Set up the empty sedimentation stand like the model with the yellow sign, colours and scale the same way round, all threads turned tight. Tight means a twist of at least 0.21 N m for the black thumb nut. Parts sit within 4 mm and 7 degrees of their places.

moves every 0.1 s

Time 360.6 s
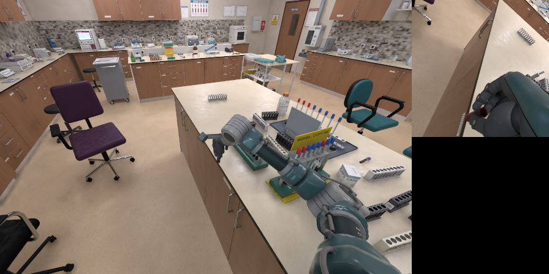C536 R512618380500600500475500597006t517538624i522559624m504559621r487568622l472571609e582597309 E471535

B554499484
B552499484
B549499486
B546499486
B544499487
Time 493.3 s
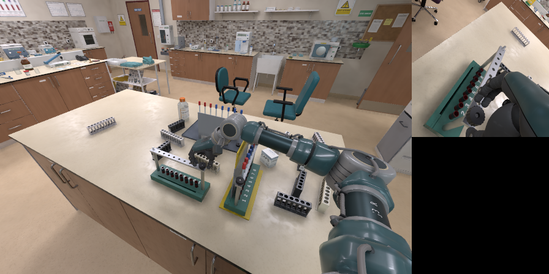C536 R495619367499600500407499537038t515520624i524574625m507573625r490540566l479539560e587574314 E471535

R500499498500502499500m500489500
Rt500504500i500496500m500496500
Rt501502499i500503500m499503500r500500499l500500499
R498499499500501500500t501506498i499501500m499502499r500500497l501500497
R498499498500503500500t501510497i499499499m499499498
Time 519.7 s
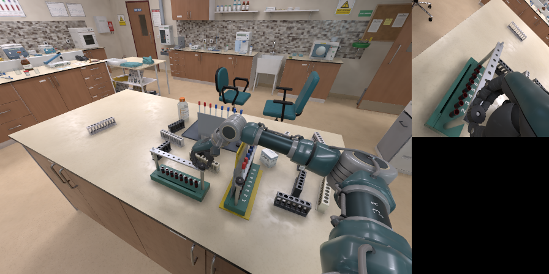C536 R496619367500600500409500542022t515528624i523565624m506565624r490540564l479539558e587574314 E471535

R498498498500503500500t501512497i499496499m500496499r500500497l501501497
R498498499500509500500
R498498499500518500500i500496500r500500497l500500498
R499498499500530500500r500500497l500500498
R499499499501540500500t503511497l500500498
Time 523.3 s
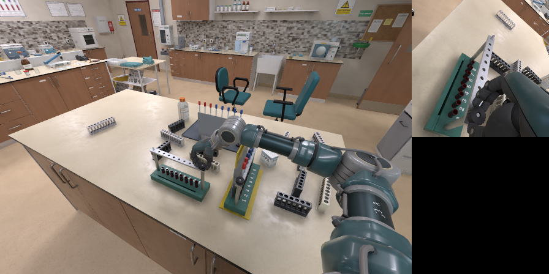C536 R496619367500600500417500556023t515527624i524564625m507564625r490540566l479539559e588573313 E471535

R499499499t500504499i499501500m500500499r500500499
Rt501513496i499498499m499497498r500500497l500500498
R499499499500501500500t502522492i498493497m499492496
R499499499501502500500t502522492r500500497l501500497
R499499499501507500500t502523492i499489497m500489496r500500497l501501497
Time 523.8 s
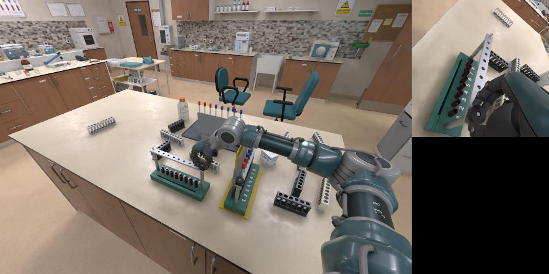C536 R495619367500600500419500559020t515529623i523564624m506564624r491540563l479539557e588573314 E471535

R499499499500515500500
R499499499500528499500r499500497l500500498
R499499499500541499500t502523492i498491497r499500497l500500498
R500500499500549500500l500500498
R500500498500553500500r500501497l500501498
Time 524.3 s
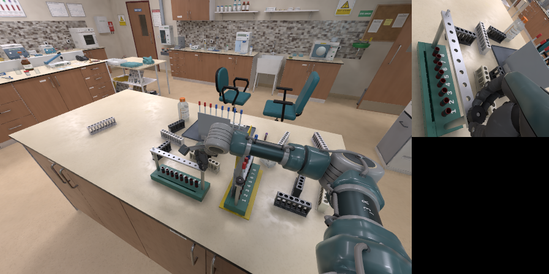C536 R496619367500600499472501596019t515529624i524563624m507563624r490540559l479540553e584576316 E471535

R500500498500555500500
R500500498500555499500
R500500498500543499500r500501499l500501499
R500500498500522499500
R501500498500507499500
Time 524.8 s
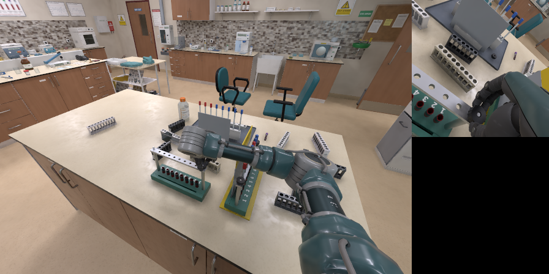C536 R496619367499600500539500592019t514529624i523563624m506563624r490542557l478541551e568583324 E471535

R501500498t505523492r500501499l500501499
hold
Rt502512497i499495499m500495498
R500500498500499500500t499500500i500499500m500500501r500499501l500499501
R499500498t499499500i500501500m500501500
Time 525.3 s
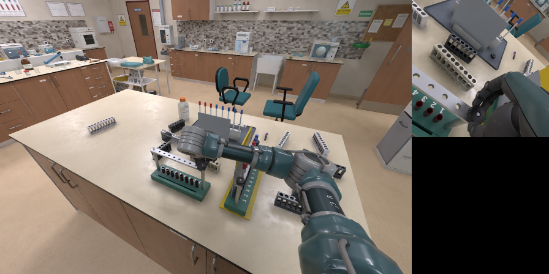C536 R496619367500600500539500592022t516527624i524564625m507564625r490542556l478542551e567583324 E471535

R499500498500499500500t499499500i500501500m500502500
R499500498500498500500t499499500i500502500m500502500
Rt499498500i500503500m500503500
R499499498500496500500t499491500i500510500m500508500r500500502l501499502
R499499499500491500500t500492500m500508500l501499504
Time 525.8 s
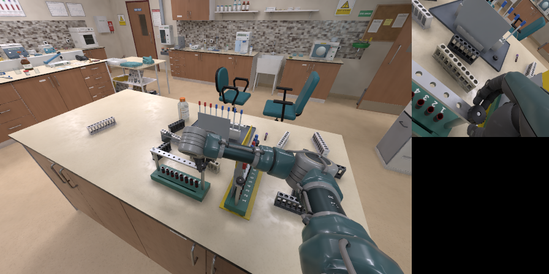C536 R496619366500600500534500594033t514522624i524571625m507570625r490541558l478540553e568583324 E471535

R500499499500479500500t500494500i500506500r500499506l501499503
R500499498501463500500r500499504e533487486
R500498497501451500500l501498503
R500498498500446501500r500500502
R500498499500448501500r500500502
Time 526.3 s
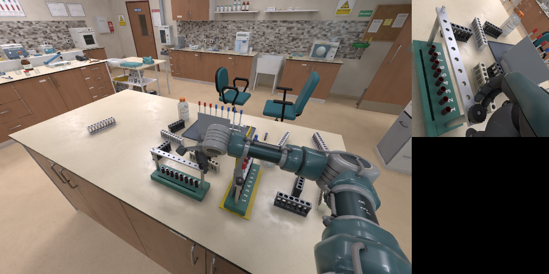C536 R496619366501600499459501591041t514518624i524575625m507574625r490540563l479538557e583577317 E471535

R498498501501452501500r500500502l500500501e520485488
R497498501501459501500r500500502l500501501
R498498501501475502500
Rl500501501
hold
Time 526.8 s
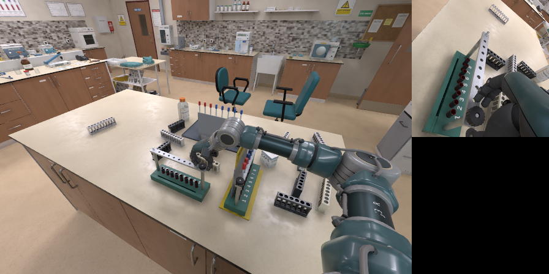C536 R496619367500600500422499562041t514518624i524575625m507574625r490540566l479539559e588573313 E471535

Rl500500501
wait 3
R500499497
R500499497500500499500
hold
hold
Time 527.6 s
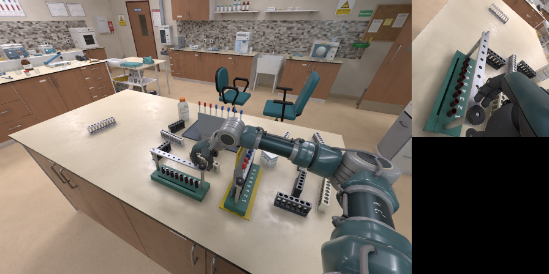C536 R496619367500600500422500562041t514518624i524575625m507574625r490540566l479539560e588573313 E471535

Ri500501500
Rt501506500i500495500m500495500
R499500498500501500500t501512500i500490500m500489500
Ri500489500m500489500
R499499498500501500500t500510500i500490500m500491500
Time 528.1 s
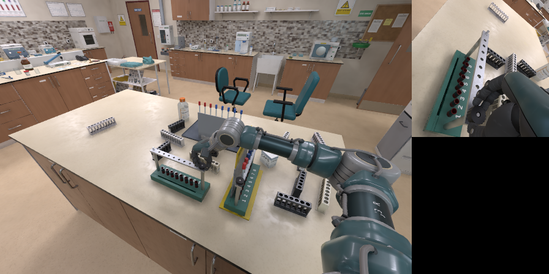C536 R496619367500600500422500563023t515527624i524565625m507564625r490540566l479539560e588573313 E471535

R499499499500502500500t500503499i499500500m500500499
Rt501511497i499498499m499498498r500500498l500500498
R499499499500501500500t502519493i499495497m499494496r500500497l501500497
R499499499500503500500t502521493i499492497m499493497
R498499499501509500500t502521492i499492497m500493497r500500497l501501497
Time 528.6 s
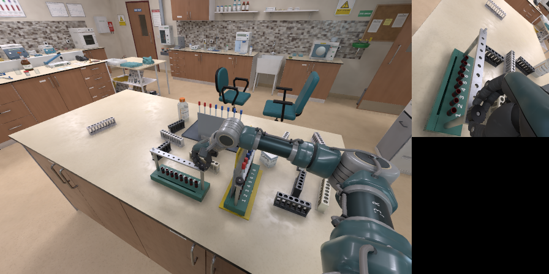C536 R496620367500600499426501567019t515530624i524565624m506563623r491540563l479539557e588574314 E471535

R498498499501518500500t502522492i498489497m500491497r500500497
R499499499500531500500l500500498
R499499499500542500500r500500497l500500498
R499499498500549500500l500500498
R499499498500551500500r499501497l500501498e470511518
